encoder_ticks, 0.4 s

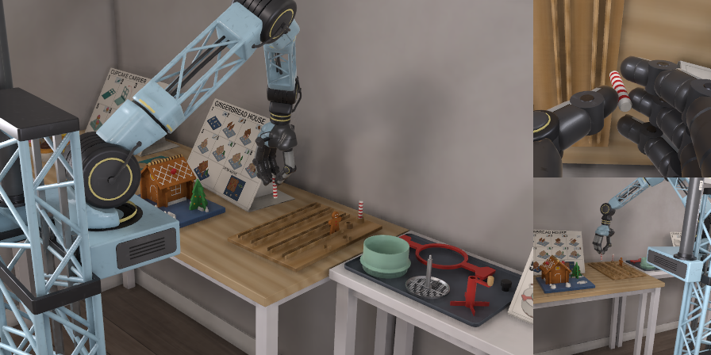R joints 9 49 40 95 -33 47 -58, 731 251 153, -1 10 -99, -19 98 10, 7, tips 0 -15 175, 30 7 177, 0 15 179, -30 7 177. Torso joints 576. Camera -539 -1314 908, 58 73 -35, 79 -62 1
2153,2610,2508,3132,1667,2583,1390,7,0,-15,175,30,7,177,0,15,179,-30,7,177,576

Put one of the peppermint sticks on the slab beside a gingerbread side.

2098,2577,2539,3180,1674,2575,1460,0,0,-9,173,30,8,177,0,7,177,-30,7,177,577
